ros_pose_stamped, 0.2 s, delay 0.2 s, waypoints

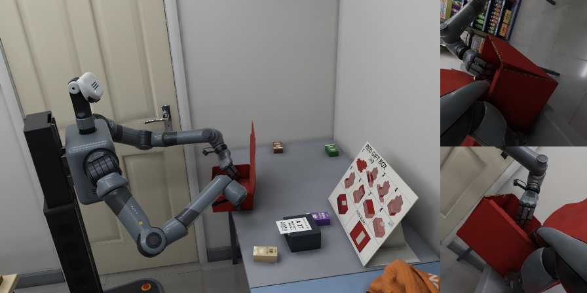R 573 -188 807, 22 20 -96, 31 91 26, 6, tips 17 38 121, 25 60 123, 6 61 123, -14 62 120. L 655 52 802, 49 -22 -85, 38 92 -2, 5, tips 16 -27 124, 24 -48 124, 6 -48 125, -13 -50 121. Base. Camera 74 -1518 1770, 28 86 -43, 93 -35 -8
right_pose: {position: {x: 0.5729, y: -0.1881, z: 0.8068}, orientation: {x: 0.173, y: 0.974, z: 0.118, w: 0.092}}
right_gripper: {position: 0.0056}
right_thumb: {thumb_x: 0.0167, thumb_y: 0.0383, thumb_z: 0.1213}
right_index: {index_x: 0.0247, index_y: 0.0602, index_z: 0.1234}
right_middle: {middle_x: 0.0056, middle_y: 0.0608, middle_z: 0.1231}
right_ring: {ring_x: -0.0139, ring_y: 0.0621, ring_z: 0.1199}
left_pose: {position: {x: 0.6547, y: 0.0522, z: 0.8023}, orientation: {x: 0.183, y: 0.943, z: -0.064, w: 0.270}}
left_gripper: {position: 0.0046}
left_thumb: {thumb_x: 0.0163, thumb_y: -0.0268, thumb_z: 0.1237}
left_index: {index_x: 0.0235, index_y: -0.0475, index_z: 0.1239}
left_middle: {middle_x: 0.0056, middle_y: -0.0483, middle_z: 0.1248}
left_ring: {ring_x: -0.0129, ring_y: -0.0504, ring_z: 0.1205}
base: {forward: 0.0000, left: 0.0000, turn_left: 0.000}

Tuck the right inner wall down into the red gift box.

right_pose: {position: {x: 0.5725, y: -0.1836, z: 0.8048}, orientation: {x: 0.172, y: 0.961, z: 0.011, w: 0.217}}
right_gripper: {position: 0.0002}
right_thumb: {thumb_x: 0.0181, thumb_y: 0.0452, thumb_z: 0.1189}
right_index: {index_x: 0.0247, index_y: 0.0570, index_z: 0.1223}
right_ring: {ring_x: -0.0142, ring_y: 0.0621, ring_z: 0.1194}
left_pose: {position: {x: 0.6547, y: 0.0510, z: 0.8013}, orientation: {x: 0.184, y: 0.943, z: -0.065, w: 0.270}}
left_gripper: {position: 0.0000}
left_thumb: {thumb_x: 0.0180, thumb_y: -0.0414, thumb_z: 0.1203}
left_index: {index_x: 0.0226, index_y: -0.0415, index_z: 0.1212}
left_middle: {middle_x: 0.0056, middle_y: -0.0447, middle_z: 0.1229}
left_ring: {ring_x: -0.0129, ring_y: -0.0500, ring_z: 0.1203}
base: {forward: 0.0000, left: 0.0000, turn_left: -0.001}
